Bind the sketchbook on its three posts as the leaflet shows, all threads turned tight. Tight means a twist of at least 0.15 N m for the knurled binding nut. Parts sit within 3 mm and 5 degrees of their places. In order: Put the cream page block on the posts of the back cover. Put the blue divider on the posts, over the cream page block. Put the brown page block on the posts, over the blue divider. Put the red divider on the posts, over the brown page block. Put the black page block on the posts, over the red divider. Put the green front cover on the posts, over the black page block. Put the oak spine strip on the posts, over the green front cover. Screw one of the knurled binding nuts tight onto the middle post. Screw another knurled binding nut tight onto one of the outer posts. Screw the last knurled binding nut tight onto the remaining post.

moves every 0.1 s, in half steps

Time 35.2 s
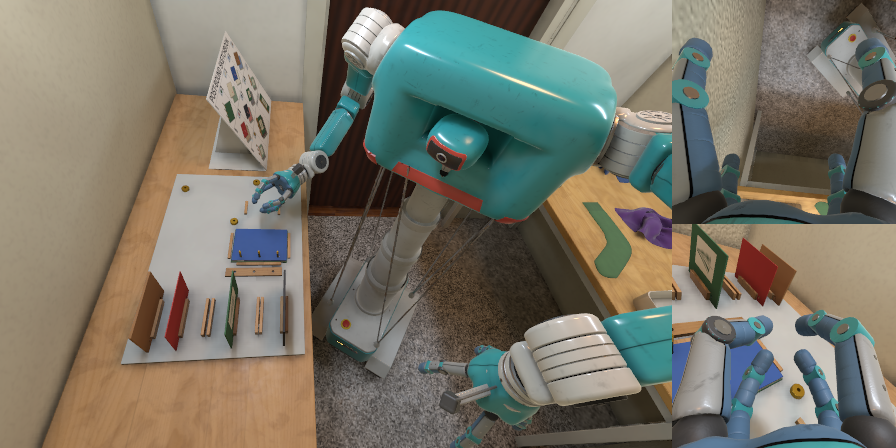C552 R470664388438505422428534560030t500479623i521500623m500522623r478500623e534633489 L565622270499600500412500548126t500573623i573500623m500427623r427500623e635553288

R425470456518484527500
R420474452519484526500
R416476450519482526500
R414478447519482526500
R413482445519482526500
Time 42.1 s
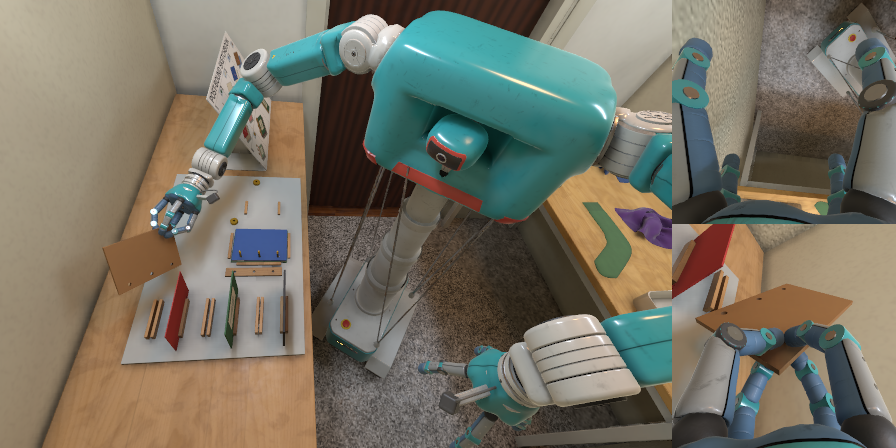C552 R422658354470515406408469524006t500491620i510500620m500510620r491500620e463616462 L565622270499600500412500548126t500573623i573500623m500427623r427500623e635553288

R560504554480522477500
R570506555480522477500
R577508555480522477500
R583510553481520474500i477501483r522501484
R586512551481520474500
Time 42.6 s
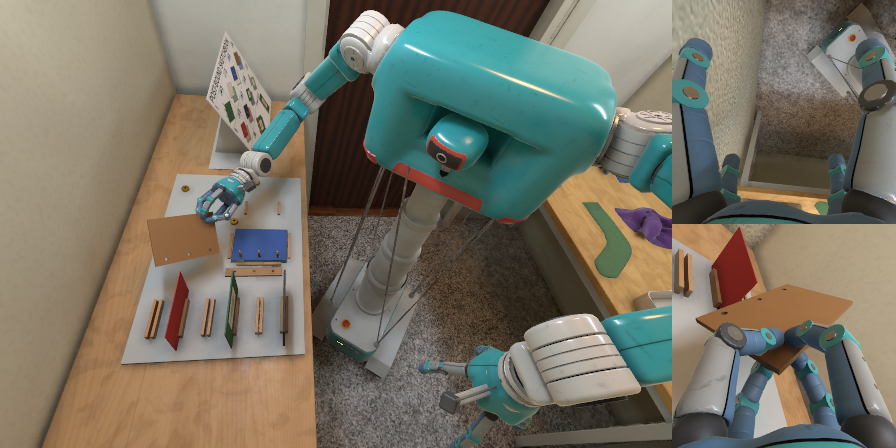C552 R442660369454507411411496546006t500491620i509500620m500510620r491500620e495635477 L565622270499600500412500548126t500573623i573500623m500427623r427500623e635553288

R590514549481520474500
R591516547481518474500
R589518547481518474500e601496526
R585520545480516473500e586488525
R580522541480516473500e568484522
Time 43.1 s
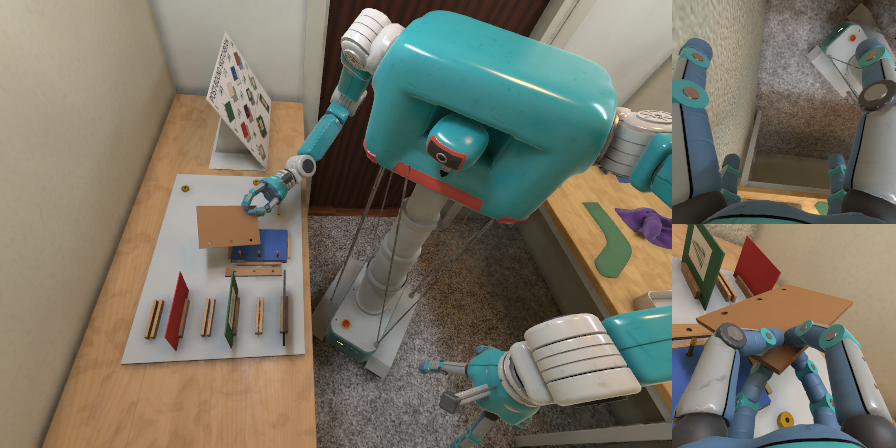C552 R465665382441505420423527558006t500491620i509500620m500510620r491500620e526637484 L565622270499600500412500548126t500573623i573500623m500427623r427500623e635553288

R575526537480516473500e551482519
R564530535481514474500e536484515
R553532530481512474500
R543532525482512473500
R532532520486512476500
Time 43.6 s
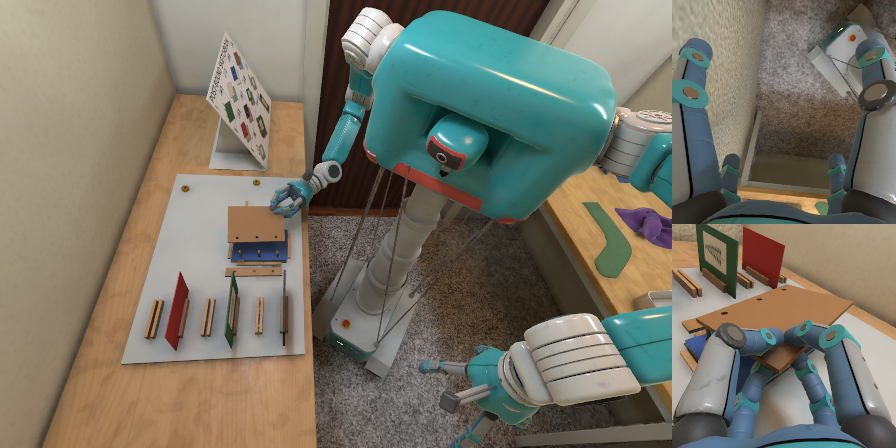C552 R479674390432508427441554560006t500491620i509500620m500510620r491500620e537634488 L565622270499600500412500548126t500573623i573500623m500427623r427500623e635553288

R519524514491510482500t500513492i477501482m500478484r522501483
R511518509495506489500i477501482r522501483
R503508505498502494500i477501482r522501484
Ri477501482r522501484
Ri477501482r522501484
Ri477501482r522501484
Ri477501482r522501484
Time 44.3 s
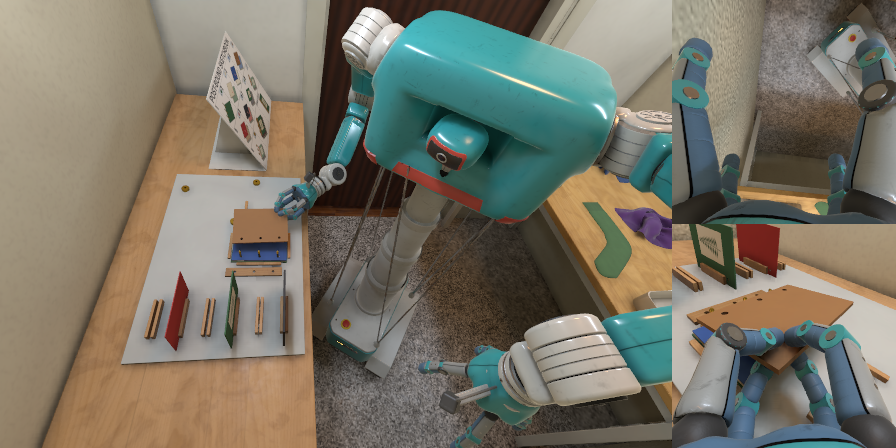C552 R481678391430511429448560560006t500491620i510500620m500510620r491500620e539634487 L565622270499600500412500548126t500573623i573500623m500427623r427500623e635553288

Ri477501482r522501484
R500498500i477501482r522501484
Ri477501482r522501484
Ri477501482r522501484
R500498500i477501482r522501484
Ri477501482r522502484
Ri477502482r522502484
R499498496i477502482r522502484
R501498487501502502500i477502482r522502484
R503498476501504502500i477502482r522502484
R506498465501506502500i477502482r522502484
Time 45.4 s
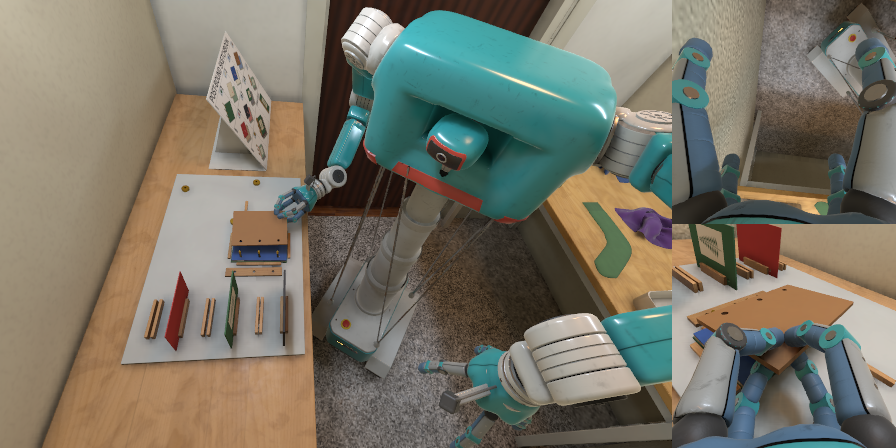C552 R481678389429511430448560562006t500491620i510500620m500510620r491500620e541635484 L565622270499600500412500548126t500573623i573500623m500427623r427500623e635553288

R506500465502506503500i477502482r522502484
R505504475i477502482r522502484
R503506486500502500500i477502482r522502484
R501506494i477502482r522502484
R502508499i477502482r522502484
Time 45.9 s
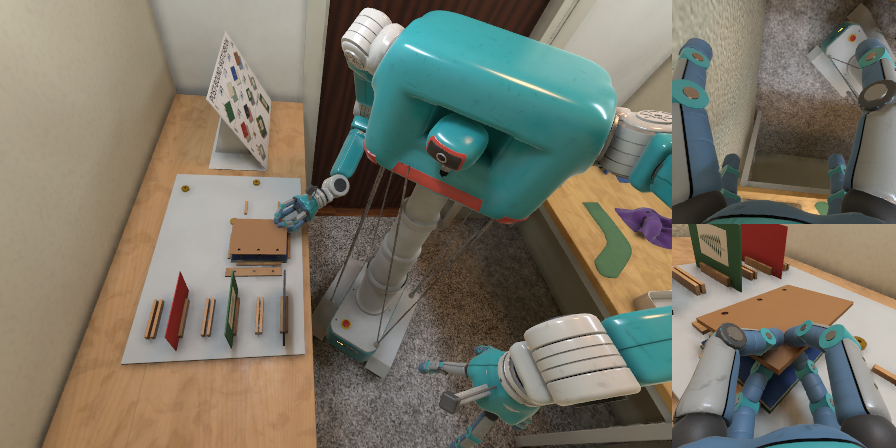C552 R482680383427511433450558564006t500491620i510500620m500510620r491500620e545639478 L565622270499600500412500548126t500573623i573500623m500427623r427500623e635553288

R502510499t500512492i477502482r522502484
R502514499503500501500i477502482r522502484
R502514499508500502500i476502482r522502484
R502510499511500502500i476502482r522502484
R502504499510500501500i476502482r522502484
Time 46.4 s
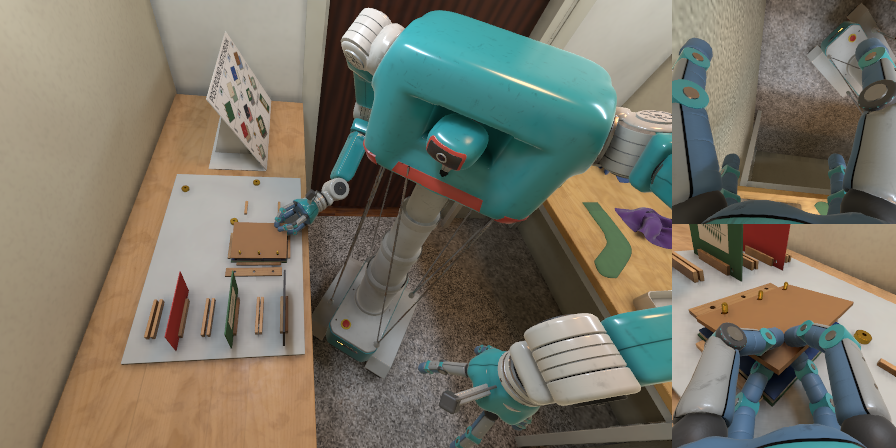C552 R482684382427514433449555567006t500491620i510500620m500510620r491500620e545640476 L565622270499600500412500548126t500573623i573500623m500427623r427500623e635553288

R499500498509500499500i476502482r522502484
Ri476502482r522502484
R500498500501500502500i476502482r522502484
Ri476502482r522502484
Ri476502482r522502484
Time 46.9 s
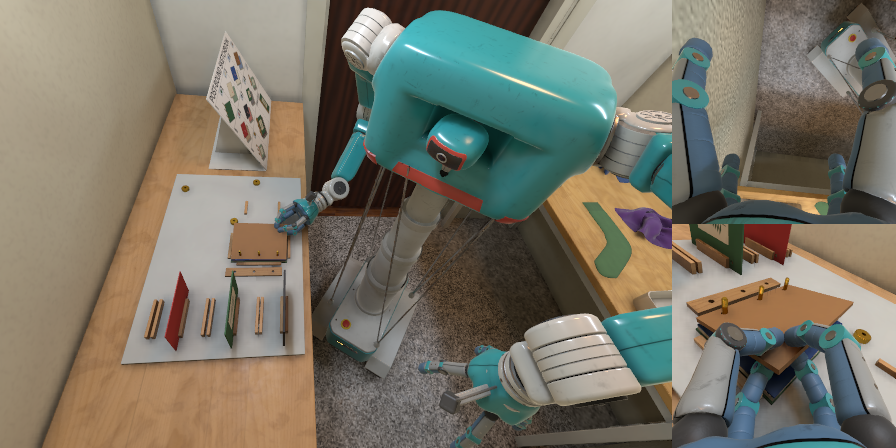C552 R482684382427516434449552569006t500491620i510500620m500510620r491500620e547640475 L565622270499600500412500548126t500573623i573500623m500427623r427500623e635553288

Rt500506496i487501492m500488493r512501493
Rt500501500i499500500m500499500r501500500
Rt500499500i501500500m500502500r498500500
Rt500497500i503500500m500503500r497500500
Ri503500500m500503500r497500500
Rm500502500
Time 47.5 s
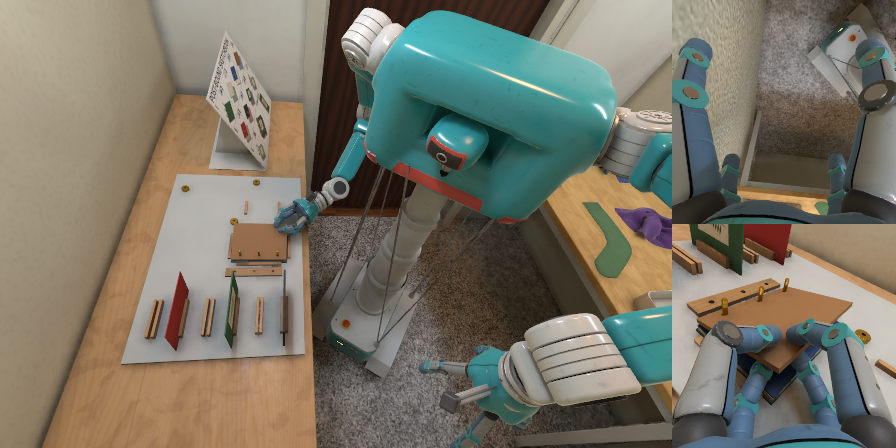C552 R482684382427516434449552569011t500488620i512500620m500512620r490500620e547640475 L566622270499600500412500548126t500573623i573500623m500427623r427500623e635553288

Rt500499500r497500500
Rm500499500
R502498503t500495501i504500501m500503501r491500502
R502498511t500493502i506500501m500506502r487500503
R504498524i507500502m500507502r485500504
R507496539t500496502m500506502r485500504
R507492550t500498501r486500503
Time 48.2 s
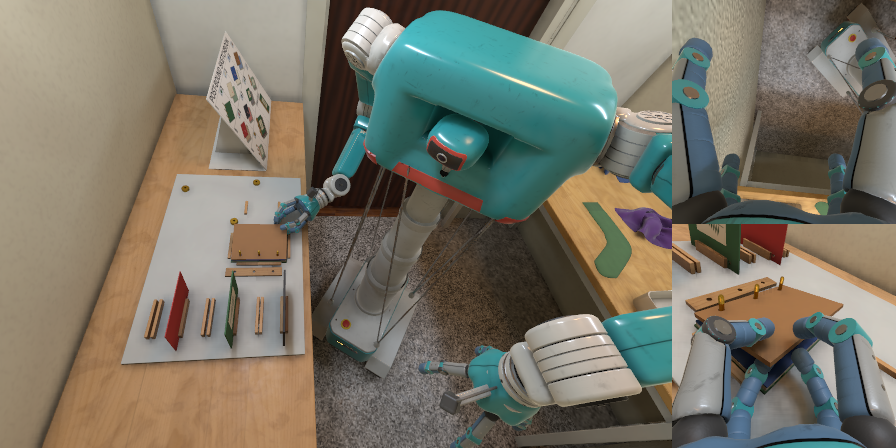C552 R483683386427516434450552569026t500480622i520500622m500519622r481500622e547638479 L566622270499600500412499548126t500573623i573500623m500427623r427500623e635553288

R505484554i502500501r488500503
R503468544t500499500r495500501
R498454530499498503500r504500499
R492448513499494510500r507500499
R486448497498490516500r507500499
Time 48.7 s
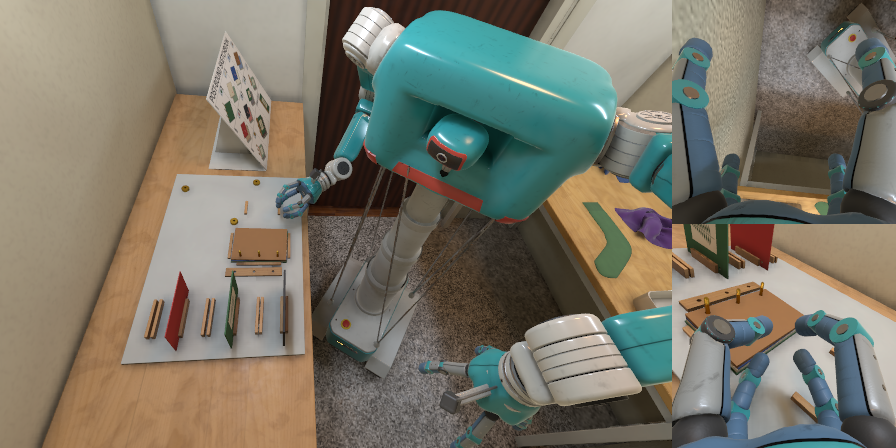C552 R483674396428514432447551568029t500479623i521500623m500521623r473500624e547630489 L566622270499600500412500548126t500573623i573500623m500427623r427500623e635553288

R482452483502488521500
R480460473508488526500r503500500
R478466467512488528500m500501500
R473468463518488527500r501500500
R468470459522490526500
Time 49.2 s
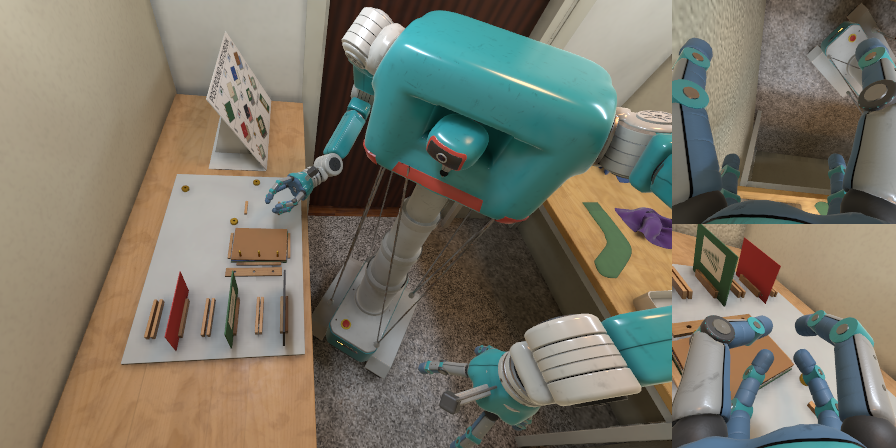C552 R477664388434504425430531564030t500478623i521500623m500521623r478500623e542632488 L565622270499600500412500548126t500573623i573500623m500427623r427500623e635553288

R464474457523490528500
R459476453525488527500
R452480450524488525500
R449484448523486523500
R445488445524486522500
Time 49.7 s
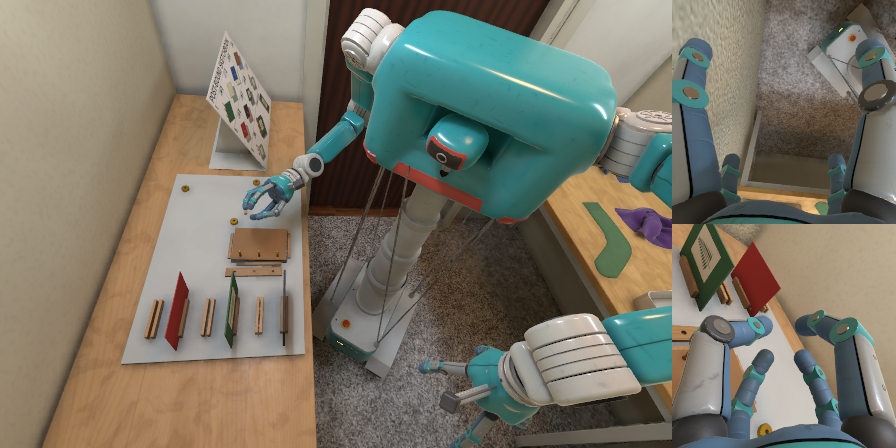C552 R466658375441506419419497559030t500478623i521500623m500522623r478500623e539642475 L565622270499600500412500548126t500573623i573500623m500427623r427500623e635553288

R444490444524484522500
R441492443524484522500
R438496443524482522500
R439498444523482521500
R440500446525480519500
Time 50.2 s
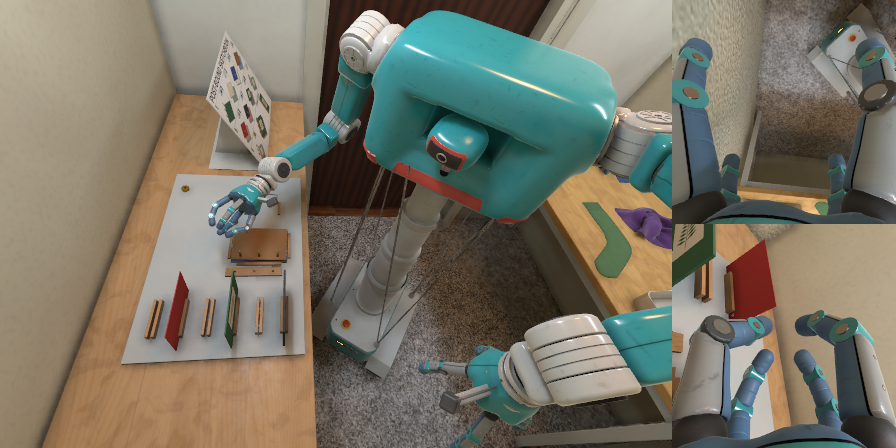C552 R450658359452514413415468541030t500478623i521500623m500522623r478500623e520649463 L565622270499600500412500548126t500573623i573500623m500427623r427500623e635553288

R443500447524480518500
R446500447524478518500
R451500448523476516500
R459498453524476515500
R466496456524476515500
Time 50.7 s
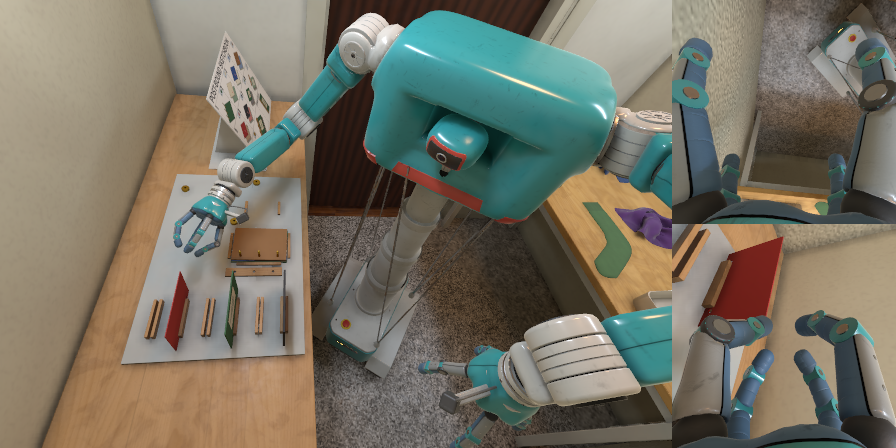C552 R437659346466526410415449517030t500478623i521500623m500522623r478500623e489643456 L565622270499600500412500548126t500573623i573500623m500427623r427500623e635553288

R474496457525476512500
R482498462524474511500
R490500466523472509500
R495500470524472508500
R500498474523472506500
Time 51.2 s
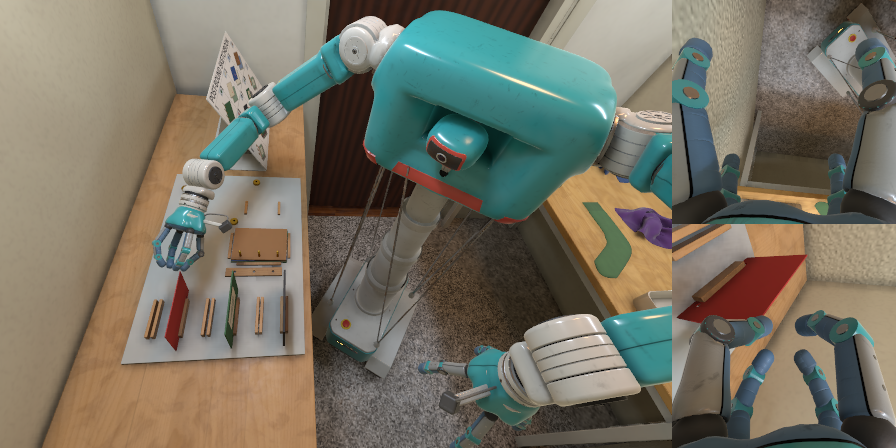C552 R432660335484544412422440484030t500478623i521500623m500522623r478500623e468629447 L565622270499600500412500548126t500573623i573500623m500427623r427500623e635553288

R503500479522472505500
R502502484522472505500
R499500488521474503500
R500498493517478501500
R501498497512486499500
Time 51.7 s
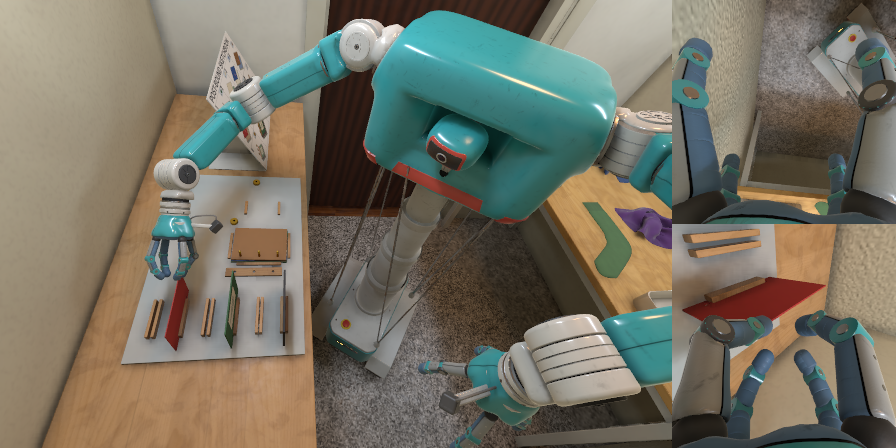C552 R432661330504561421432444453030t500478623i521500623m500522623r478500623e460621437 L565622270499600500412500548126t500573623i573500623m500427623r427500623e635553288

R500498500506492498500
hold
hold
hold
R501502502
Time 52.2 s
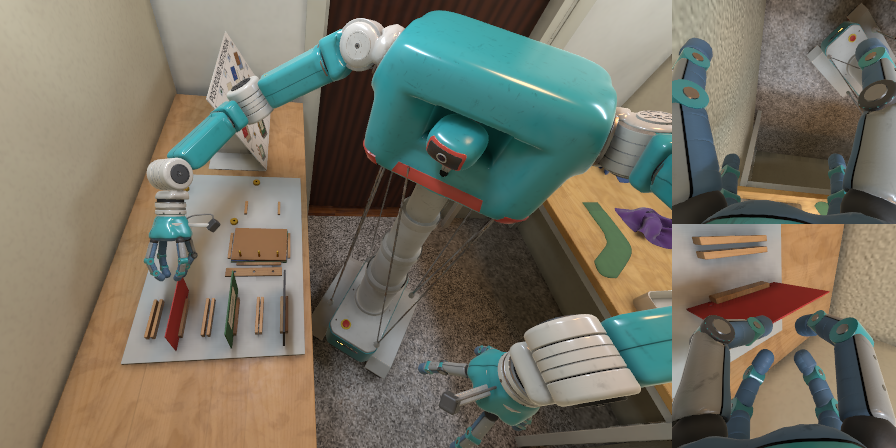C552 R432661330508564424434446447030t500478623i521500623m500522623r478500623e459620435 L565622270499600500412500548126t500573623i573500623m500427623r427500623e635553288

R503510501
R503520501
R503528501501500502500t500504500i496500500m500497500r505500500
R504530499i495500500m500496500
R504528499t500504500i495500500r505500500
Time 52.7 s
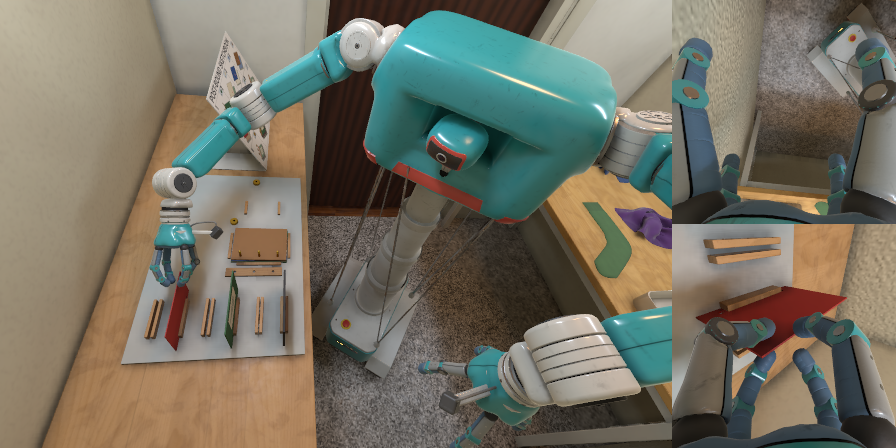C552 R432667329508565424434446447026t500481623i519500623m500520623r481500623e461622434 L565622270499600500412500548126t500573623i573500623m500427623r427500623e635553288

R503522501t500503501m500496501
R503514501t500504499i493500497m500494498r507500497
Rt500502500i499500500m500498500r501500500
Rm500499500
Rt500503500i498500501m500498501r502500501
Rt500504500i496500500m500496500r504500500
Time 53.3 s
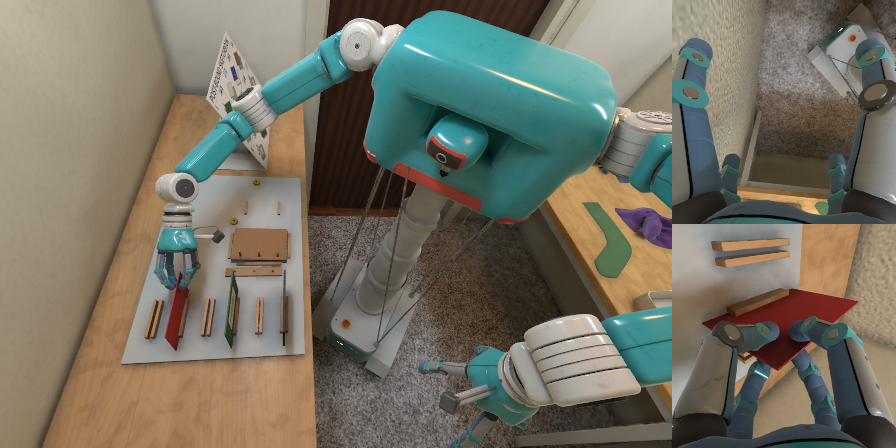C552 R433671329508565424435446447016t500486623i514500623m500515623r486500623e462624433 L565622270499600500412500548126t500573623i573500623m500427623r427500623e635553288

Rt500505500i495500500m500495500r505500500
Rt500504500i495500500m500495500r505500500
Rt500504500i495500500m500495500r505500500
R501498502t500505500i495500500m500495500r505500500
Rt500503500i498500500m500494500r501500500
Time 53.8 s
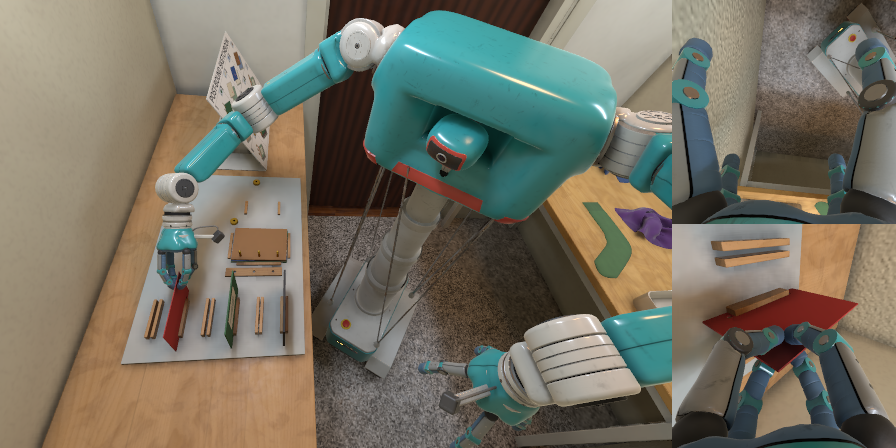C552 R433671329508565424435446447005t500491624i509500624m500510624r491500624e462624433 L565622270499600500412500548126t500573623i573500623m500427623r427500623e635553288

Rt500504498i492500496m500493496r508500496
Rt500512492i480500487m500481487r520500487
Rt500519486i471500477m500472477r529500477
R501496502t500520484i470500475m500472476r530500475
R501488502t500519486i471500476m500473478r528500477
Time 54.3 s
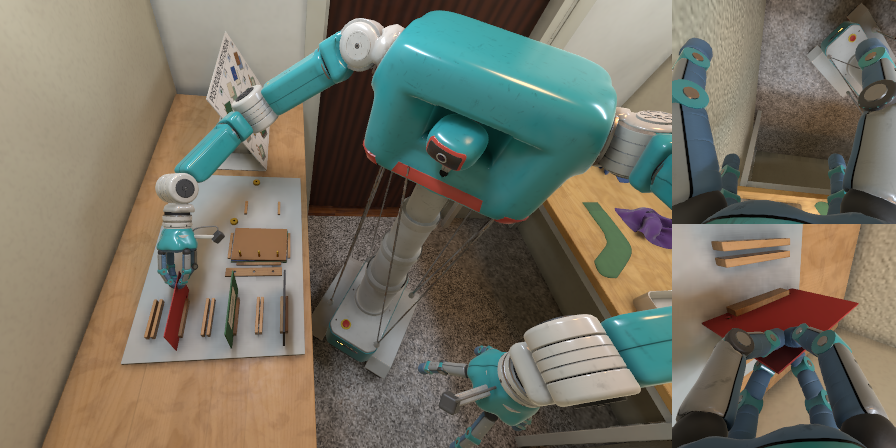C552 R433671329508565424435446447000t500494622i507500623m500507622r493500622e462624433 L565622270499600500412500548126t500573623i573500623m500427623r427500623e635553288

R501480502
R501466502497502499500i472500477
R501454502496504501500
R501454504491510501500
R500462507486518500500
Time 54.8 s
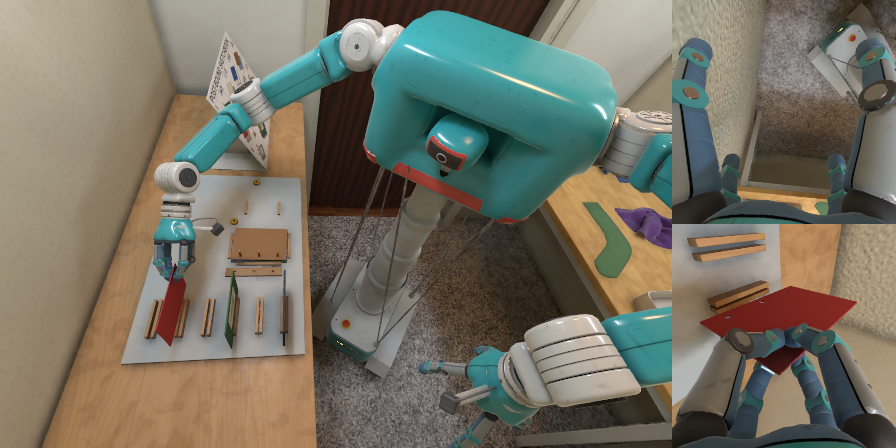C552 R433662330503561421432443454000t500494622i507500623m500507622r493500622e461622437 L565622270499600500412500548126t500573623i573500623m500427623r427500623e635553288

R501476512482524498500
R501486516478528495500
R503492522475528495500
R503494527475528495500
R504496531477528494500
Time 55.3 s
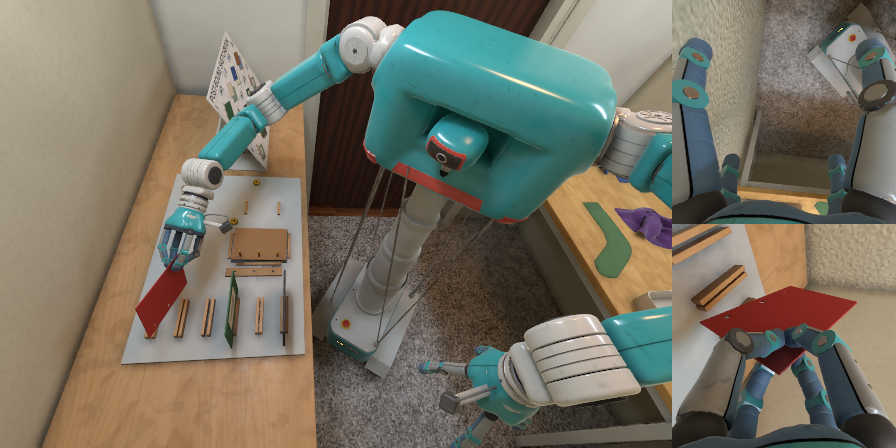C552 R432659335484544412421440485000t500494622i507500623m500507622r493500622e468628448 L565622270499600500412500548126t500573623i573500623m500427623r427500623e635553288

R509496535476528492500
R517496539476528489500
R524498544475526488500
R532500548474526486500
R541500552476524485500
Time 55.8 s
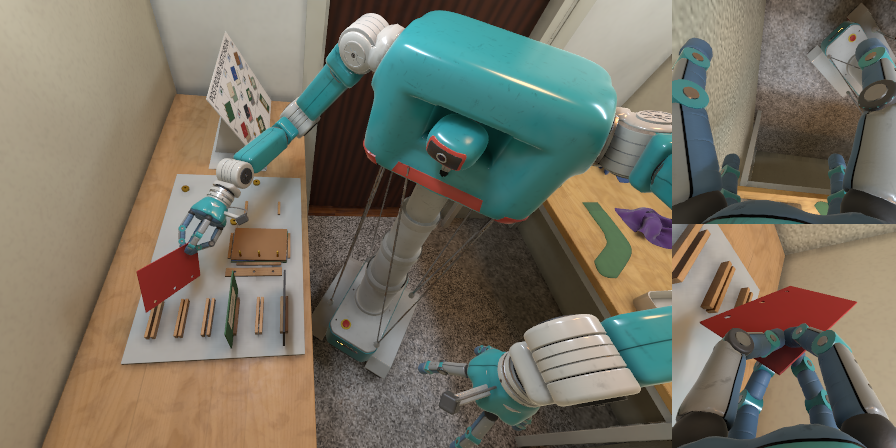C552 R438658346465526410415450519000t500494622i507500622m500507622r493500622e490643456 L565622270499600500412500548126t500573623i573500623m500427623r427500623e635553288

R550500553476524485500
R554502553475522483500
R560504554475522481500
R561504556475520481500
R563506555475520481500
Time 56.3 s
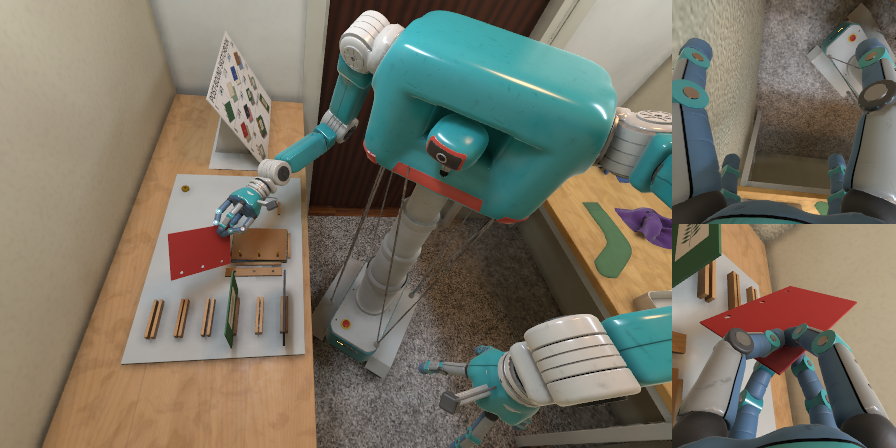C552 R453659361450513414415473545000t500494622i507500622m500507622r493500622e520649464 L565622270499600500412500548126t500573623i573500623m500427623r427500623e635553288

R564508553474518479500
R563510552476518478500
R560512551476516478500
R559512550475514476500
R555516547476514475500
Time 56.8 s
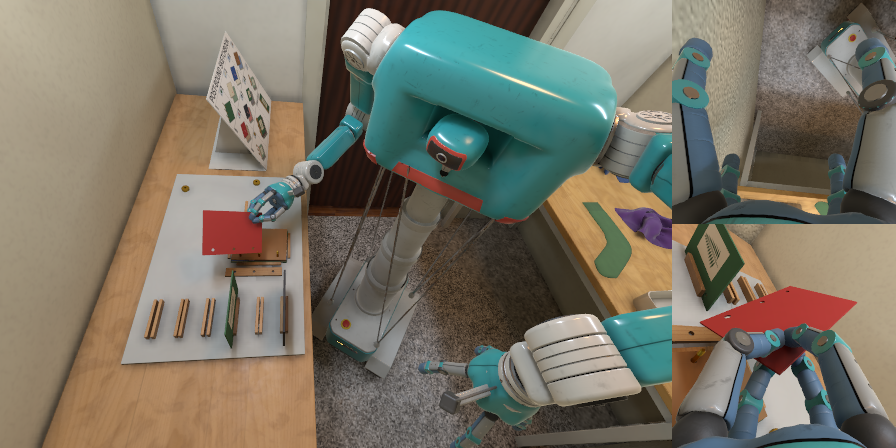C552 R469663375439506421421504561000t500494622i507500622m500507622r493500622e540642474 L565622270499600500412500548126t500573623i573500623m500427623r427500623e635553288

R549518545476512475500
R545518542475512473500
R538522539475510473500
R532524537475510473500
R525526534475508473500
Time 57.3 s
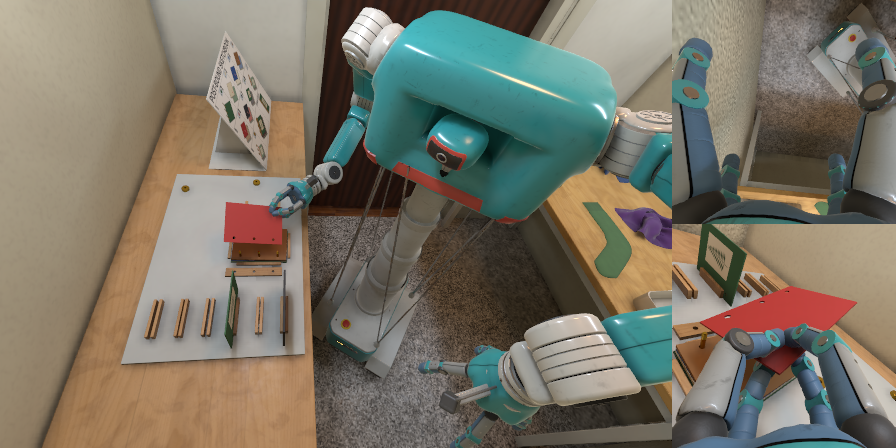C552 R479669385432504427433537564000t500494622i507500622m500507622r493500622e542636484 L565622270499600500412500548126t500573623i573500623m500427623r427500623e635553288

R518530531477508472500
R509530525482506473500
R504530521488506474500
R501524516492504481500
R499516510496502486500
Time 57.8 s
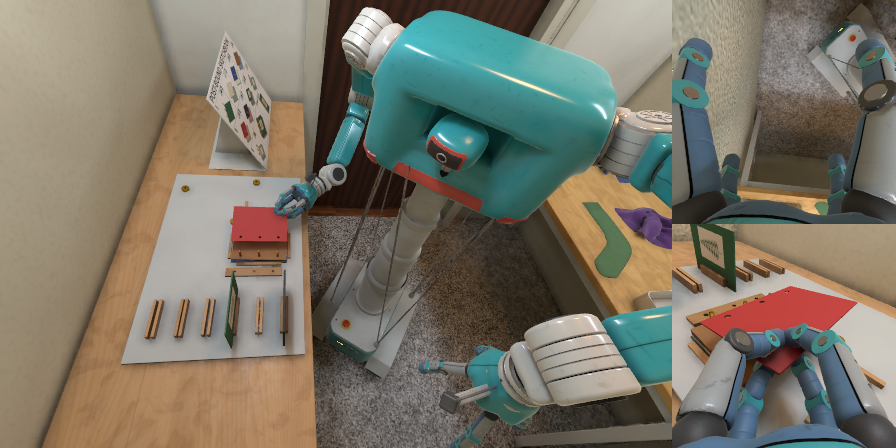C552 R481677391430510429446559561000t500494622i507500622m500507622r493500622e539634487 L566622270499600500412500548126t500573623i573500623m500427623r427500623e635553288

hold
hold
hold
R502498492500502500500
R503500479
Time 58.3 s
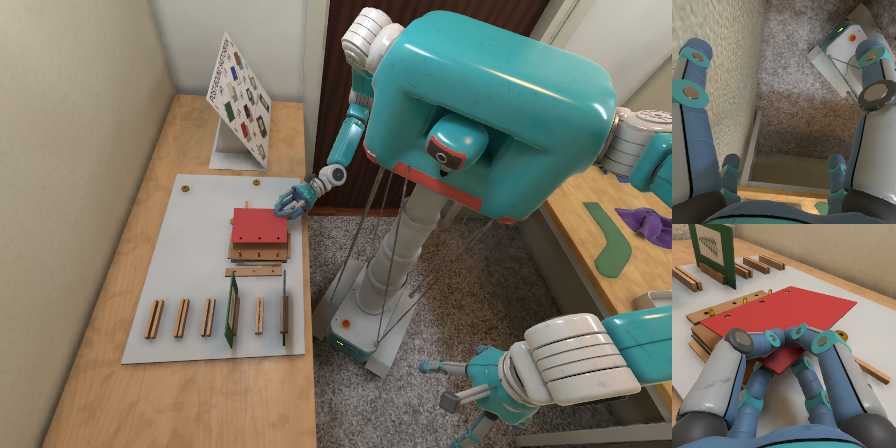C552 R481678390430511430448560561000t500494622i507500622m500507622r493500622e540634486 L565622270499600500412500548126t500573623i573500623m500427623r427500623e635553288

R506502465499502498500
R507504460499504498500
R505506468
R504506481t500518487i471499476m500473478r527499478
R502508492
